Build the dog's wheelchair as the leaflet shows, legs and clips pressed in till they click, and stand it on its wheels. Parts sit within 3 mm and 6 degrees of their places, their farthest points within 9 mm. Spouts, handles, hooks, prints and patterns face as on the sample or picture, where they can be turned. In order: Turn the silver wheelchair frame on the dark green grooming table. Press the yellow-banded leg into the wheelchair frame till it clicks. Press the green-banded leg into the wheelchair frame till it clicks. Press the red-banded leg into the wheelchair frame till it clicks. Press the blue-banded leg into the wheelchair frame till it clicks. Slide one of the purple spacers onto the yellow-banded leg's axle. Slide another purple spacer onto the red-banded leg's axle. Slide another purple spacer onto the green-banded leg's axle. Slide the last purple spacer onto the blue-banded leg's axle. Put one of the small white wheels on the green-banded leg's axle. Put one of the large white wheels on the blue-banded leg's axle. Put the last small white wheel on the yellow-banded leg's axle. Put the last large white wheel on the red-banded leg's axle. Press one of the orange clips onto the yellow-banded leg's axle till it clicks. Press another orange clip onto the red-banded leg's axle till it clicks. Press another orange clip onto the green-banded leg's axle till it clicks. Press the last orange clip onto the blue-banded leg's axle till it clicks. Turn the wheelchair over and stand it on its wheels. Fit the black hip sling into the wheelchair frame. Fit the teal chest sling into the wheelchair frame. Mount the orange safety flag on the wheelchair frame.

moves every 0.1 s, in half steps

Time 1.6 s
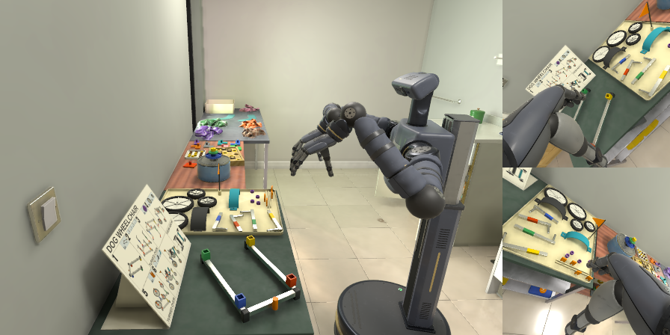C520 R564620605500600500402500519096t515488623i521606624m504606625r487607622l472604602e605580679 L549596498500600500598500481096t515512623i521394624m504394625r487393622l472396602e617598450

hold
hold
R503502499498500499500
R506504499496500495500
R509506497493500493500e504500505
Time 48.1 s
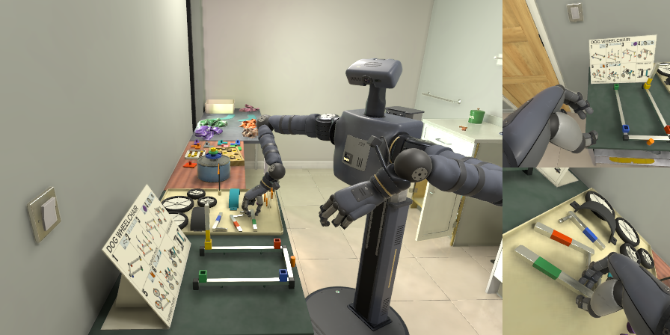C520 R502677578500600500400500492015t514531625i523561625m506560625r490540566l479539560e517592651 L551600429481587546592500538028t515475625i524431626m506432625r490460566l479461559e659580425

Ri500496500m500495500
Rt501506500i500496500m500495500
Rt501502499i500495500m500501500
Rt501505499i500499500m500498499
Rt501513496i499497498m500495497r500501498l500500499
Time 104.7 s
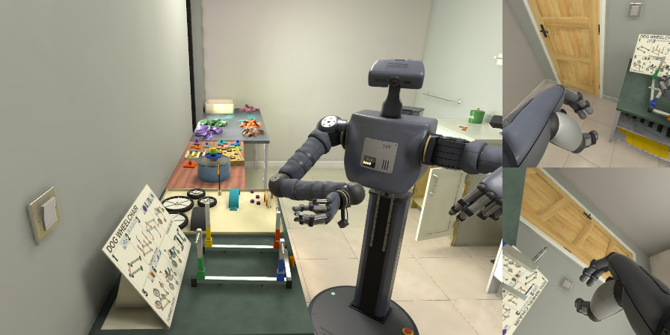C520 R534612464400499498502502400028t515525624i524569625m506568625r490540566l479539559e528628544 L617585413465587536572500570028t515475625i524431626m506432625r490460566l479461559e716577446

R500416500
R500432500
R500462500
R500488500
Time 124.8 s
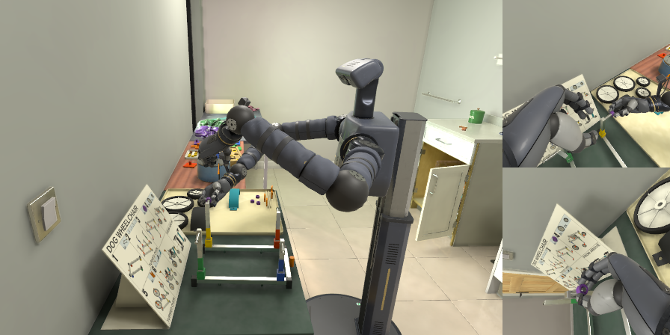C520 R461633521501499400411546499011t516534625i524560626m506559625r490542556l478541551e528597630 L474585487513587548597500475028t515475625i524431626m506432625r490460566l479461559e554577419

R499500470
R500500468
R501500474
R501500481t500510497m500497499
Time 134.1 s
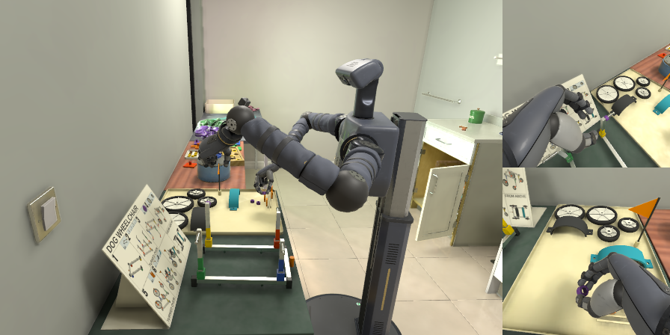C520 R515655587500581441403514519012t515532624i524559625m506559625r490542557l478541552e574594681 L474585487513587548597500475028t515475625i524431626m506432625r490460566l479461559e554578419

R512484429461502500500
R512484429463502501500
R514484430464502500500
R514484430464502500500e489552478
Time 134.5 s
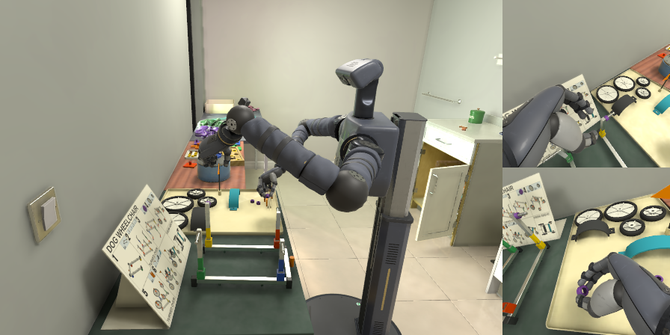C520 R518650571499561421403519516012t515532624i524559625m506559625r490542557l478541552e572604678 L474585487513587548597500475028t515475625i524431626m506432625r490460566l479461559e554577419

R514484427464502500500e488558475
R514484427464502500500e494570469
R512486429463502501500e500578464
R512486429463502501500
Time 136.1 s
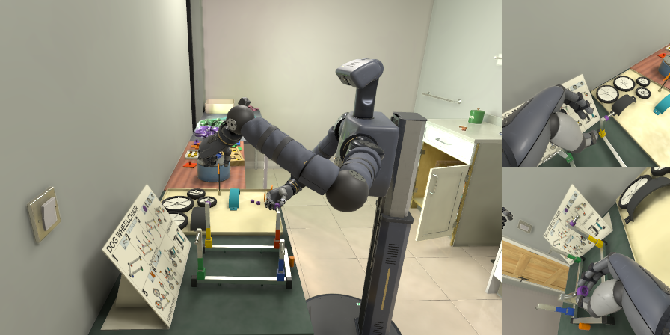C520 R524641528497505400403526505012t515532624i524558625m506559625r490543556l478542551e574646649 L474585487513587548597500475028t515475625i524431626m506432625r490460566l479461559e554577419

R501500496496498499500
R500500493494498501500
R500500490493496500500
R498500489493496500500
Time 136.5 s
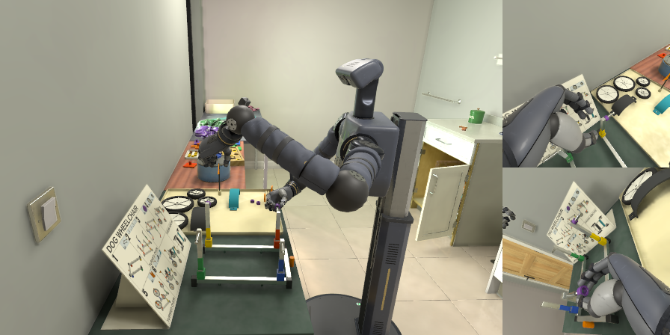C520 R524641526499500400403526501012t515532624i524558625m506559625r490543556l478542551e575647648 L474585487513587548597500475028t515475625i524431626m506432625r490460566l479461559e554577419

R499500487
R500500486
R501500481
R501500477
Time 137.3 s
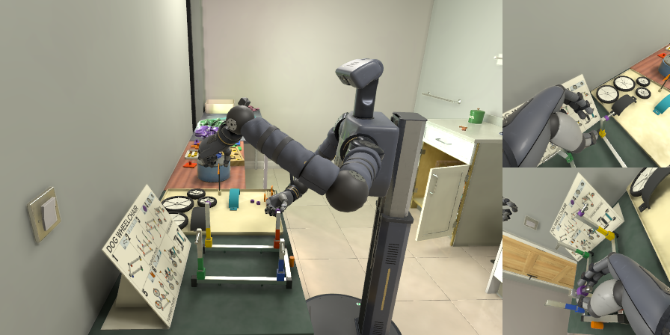C520 R524641516500499400403526500012t515532624i524558625m506559625r490543556l478542551e573651639 L474585487513587548597500475028t515475625i524431626m506432625r490460566l479461559e554577419

R500500478
R499500487
R501500496
hold
hold
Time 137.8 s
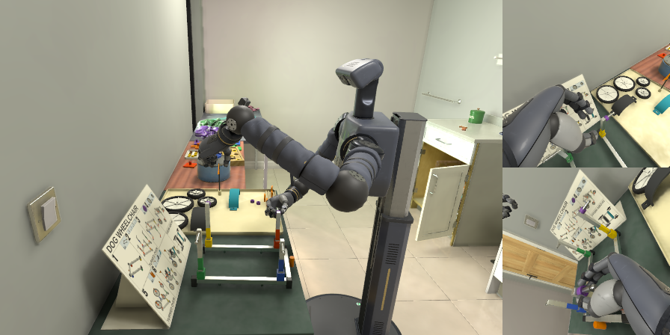C520 R524641514499499400403526500012t515532624i524558625m506559625r490543556l478542551e572653635 L474585487513587548597500475028t515475625i524431626m506432625r490460566l479461559e554577419

hold
Rt500504499i500498499m500498499
Rt500500501i500499500m500499500 L501500503t500499500i500501500m500501500
Rt500498500i500502500m500501500 L504510515499504502500
R501500503t500497500i500503500m500503500 L508522534496508502500
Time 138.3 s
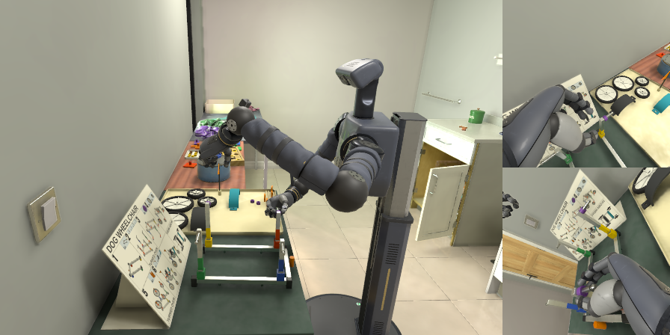C520 R524641514500499400403526500015t515530625i524559625m506560625r490543556l478542551e572653635 L475587489513587547596500473027t515474625i524432626m506433625r490460566l479461559e554578419

R500500510t500496499i500504500m500504500 L511536558495512504500
R500500522t500495500i500508500m500507500r500499502l500499501e501490523 L516548579493516507500
R500500539t500497500r501496504l501498505e505482539 L520554588493518507500
R500500553r500499505l500499503 L520556591493518507500
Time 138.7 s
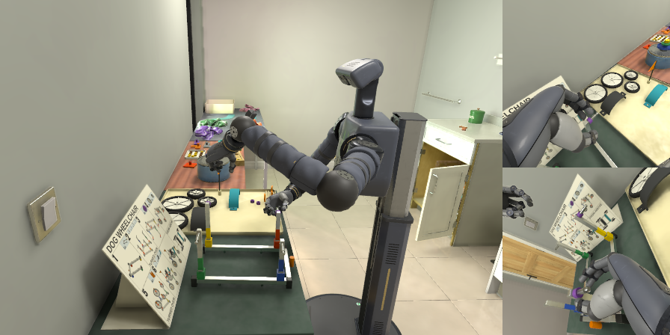C520 R524641520499499400403526500026t514525625i524567625m506567625r490540559l478541554e573651640 L478598506515590541592503461026t515474625i524432626m506433625r490460566l479461559e549578422

R500498563t501500500r500499503l501498505 L520558591493518507500
R500496568502500501500r500501505l500500503 L520556588492518509500
R494488576509498501500 L520556588492518509500e450502534
R490476583515498503500l500500502e485418586 L520556591493518507500e447500539
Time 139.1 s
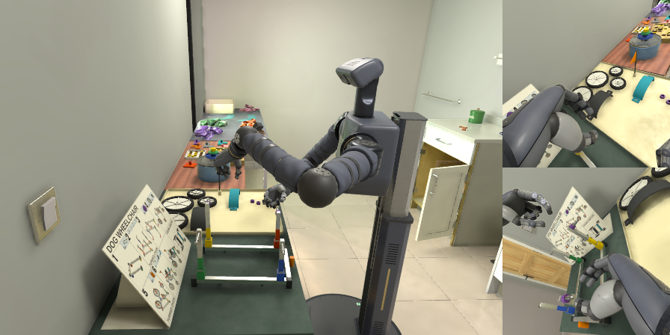C520 R523639536500504400403525501027t515525625i524568625m506567625r490541564l478540557e576642655 L483610526514593533585505448026t515474625i524432626m506433625r490460566l479461559e539579428

R485468589519498504500r500500502 L520558591493518507500
R483466592524498504500 L520558588493518507500
R482462594525498505500r500499501l501500501 L520554588493518507500
R483464592524498504500r500499501 L521556587493518507500
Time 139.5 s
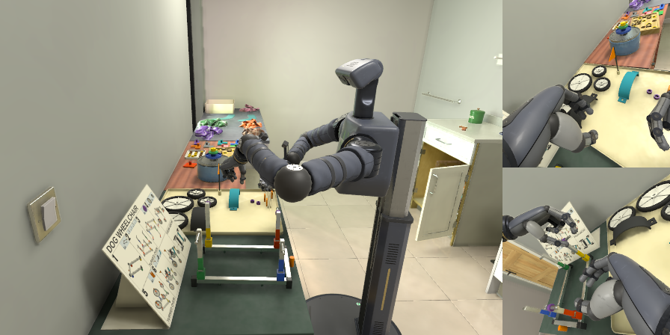C520 R519632557500522402402521504027t515525625i524568625m506567625r490541566l478540559e574618674 L487623546513596525576506436026t515474625i524432626m506433625r490460566l479461559e526582439

R484466591524498504500 L519556586493518507500e445514569
R484466588524498504500l500499501 L519554586492518509500e449510572
R483468585522498503500 L518550580493516507500
R484470581521498505500e544408525 L517548575494514505500
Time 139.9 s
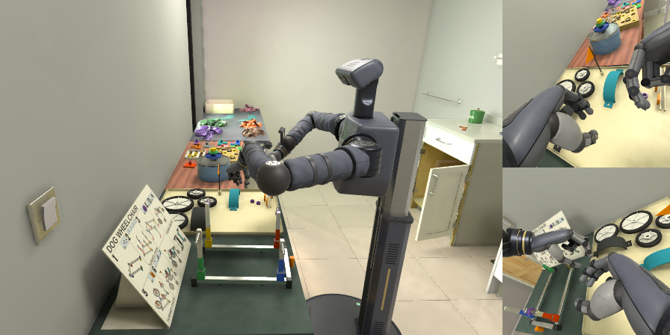C520 R516626577501538408402518507027t515525625i524568625m506567625r490540566l479539560e582592684 L491635564512598517567505426026t515474625i524432626m506433625r490460566l479461559e514585456

R483468578521498505500 L515546573494514508500
R484468576519498504500 L518548573494516508500
R485466579521498505500e552462506 L519548576494516505500
R484466584524498504500e558492508 L518552580493516507500e480522586
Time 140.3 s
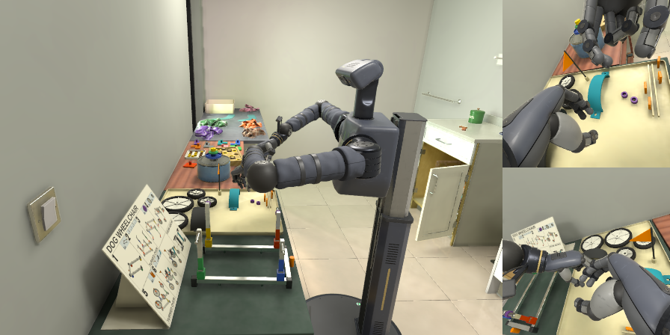C520 R512619595499553415401513509027t515525625i524568625m506567625r490540566l478539560e593578687 L494646581508599511557504418026t515474625i524432626m506433625r490460566l479461559e508590473

R485464589524496504500 L520554588493518507500e484520591
R486464592524496504500 L521556590493518507500e491524595
R485466589524498504500 L520558588493518510500e497526600
R484464588524498504500 L521556587493518510500
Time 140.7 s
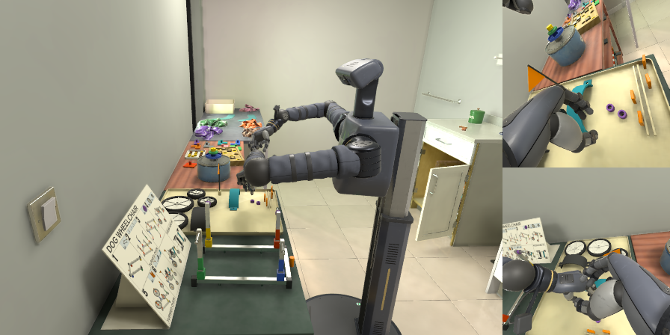C520 R508612616499567426401508509027t515525625i524568625m506567625r490540566l478539560e603579688 L499659600503600504545502410026t515474625i524432626m506433625r490460566l479461559e505595495

R482464590525498505500 L520550581493516507500
R483464592525498505500 L514538561495512504500
R484466591525498502500 L508524537498508503500
R484466588525498502500 L503512517
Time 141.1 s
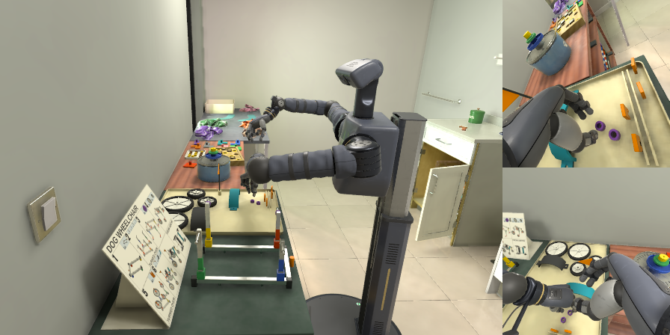C520 R505605637498580440400504509027t515525625i524568625m506567625r490540566l478539560e606578688 L501667612500600500537499407026t515474625i524432626m506433625r490460566l479461559e508600511

R482468582524498504500
R488474564519498504500
R492484543512500503500
R495492521506500502500
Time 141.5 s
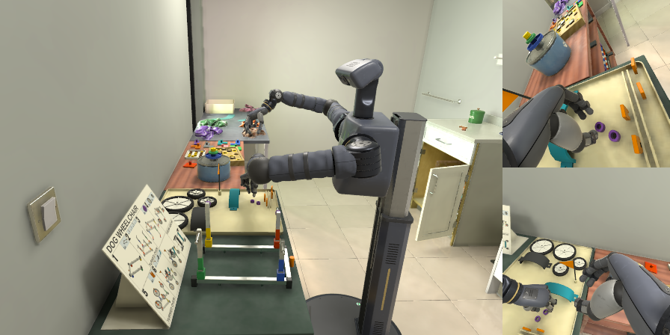C520 R502600650496586450400500508027t515525625i524568625m506567625r490540566l478539560e605577688 L501667612500600500537500407026t515474625i524432626m506433625r490460566l479461559e508600511

hold
hold
hold
hold
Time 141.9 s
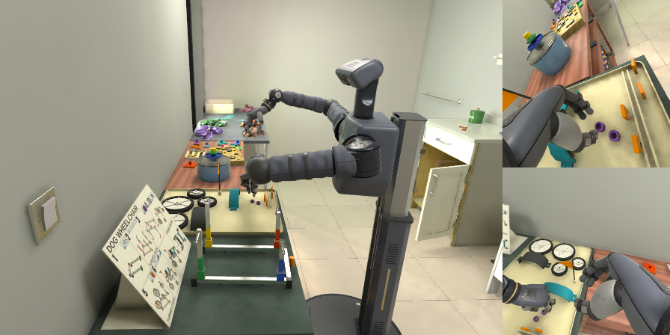C520 R502600650496587450400500508027t515525625i524568625m506567625r490540566l478539560e605577688 L501667612500600500537500407026t515474625i524432626m506433625r490460566l479461559e508600511

L500510500
L501522498
R500500500 L501528498
L500530500
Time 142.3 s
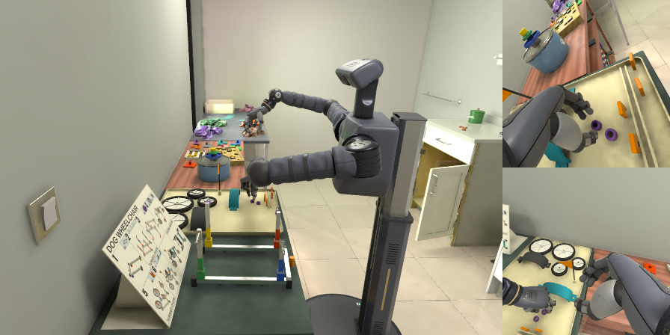C520 R502600650496587450400500508027t515525625i524568625m506567625r490540566l478539560e605577688 L501672612500600500537500407026t515474625i524432626m506433625r490460566l479461559e509603511

L502528501
L500522500e503504507
L500518500e502504504
L500514500t500495500i500506500m500504500
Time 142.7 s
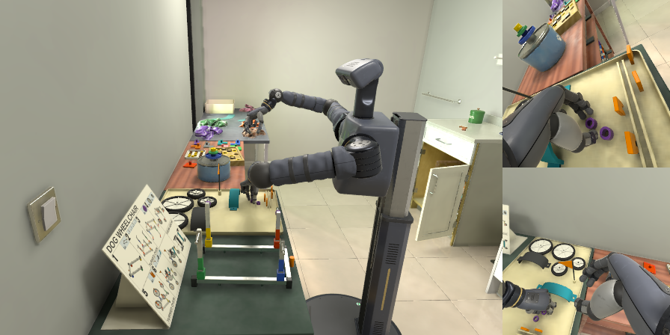C520 R502600650496587450400500508027t515525625i524568625m506567625r490540566l478539560e605577688 L501677612500600500537500407026t515474625i524432626m506433625r490460566l479461559e510605512

Li500507500m500505500
L501504498t500495500i500507500m500505500
Lt500495500i499508499m500505500
Lt500495500i500508499m500505500
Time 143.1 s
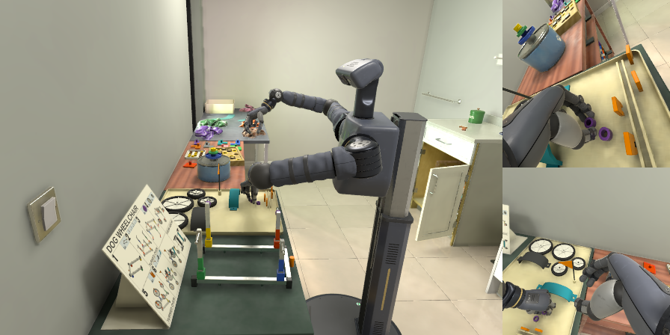C520 R502600650496587450400500508027t515525625i524568625m506567625r490540566l478539560e605577688 L501677613500600501537500407014t515468625i524440626m506439626r490460566l479461559e510606512

L499504497t500499500i500508500m500505500
Lt500496499i499503499m500502499r500500499
Lt501490497i498504498m500503498r500500497l500499498
Lt502485495i498504497m500503497l500500497
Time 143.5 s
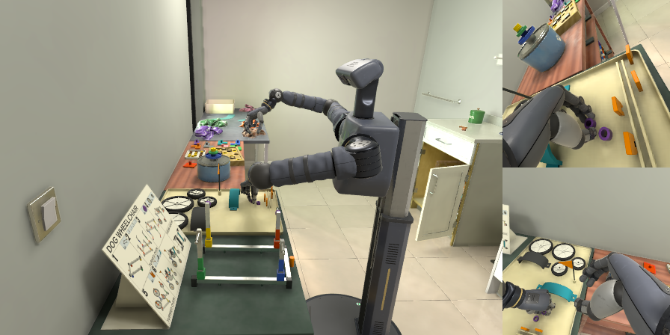C520 R502600650496587450400500508027t515525625i524568625m506567625r490540566l478539560e605577688 L501677612500600500537500407012t514468625i524442626m506441625r490460565l479461558e510606512

L499498497r500500497
L498488499t502488497i499506498m500504498r500500497l501500498
L500474500t502490497m500505498r500500497l501499498
L500462500i498508497r500500497l501499498
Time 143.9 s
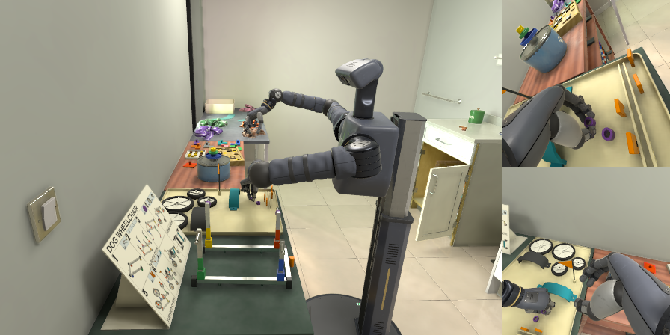C520 R502600650496587450400500508027t515525625i524568625m506567625r490540566l478539560e605577688 L501673612500600500537500407011t515466624i524441626m506440625r490460561l479460555e509604512

L500458500
L500460500r500500497l500500498
L501470498
L498482499
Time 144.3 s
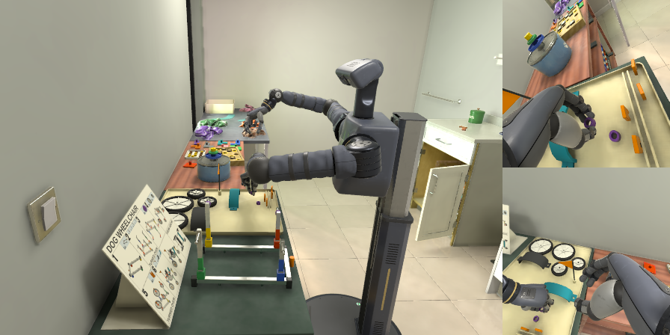C520 R502600650496587450400500508027t515525625i524568625m506567625r490540566l478539560e605577688 L501666612500600500537500407011t515467624i524442625m506440625r491460558l479460553e508600511

L500492500i499506498r499499498l500499498
hold
hold
Lr500499499l500499499
L499498497
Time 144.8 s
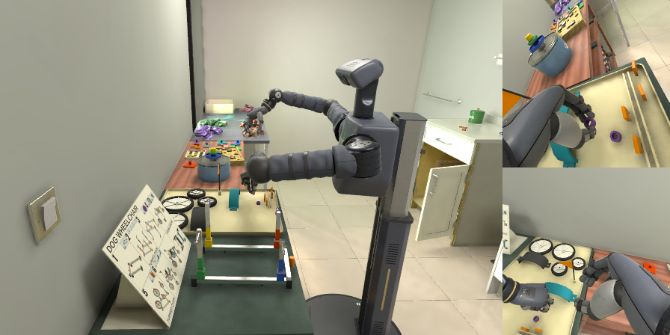C520 R502600650496587450400500508027t515525625i524568625m506567625r490540566l478539560e605577688 L501665612500600500537500407011t515467624i524441626m506440625r490459556l478459551e508600511

L496490485502496497500e495486487
L490478472503492492500r500498499e492486466
L483462450507486486500e490488437
L478450429509478480500e489484413
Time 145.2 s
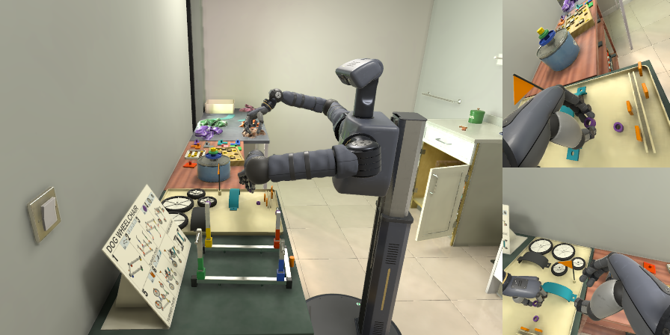C520 R502600650496587450400500508027t515525625i524568625m506567625r490540566l478539560e605577688 L499659604508600505545501411011t515467624i524441626m506440625r490457555l478458550e506597503

L474442417511476476500e493478403
L475442415512476475500
L474444414511474473500
L477446414510474475500
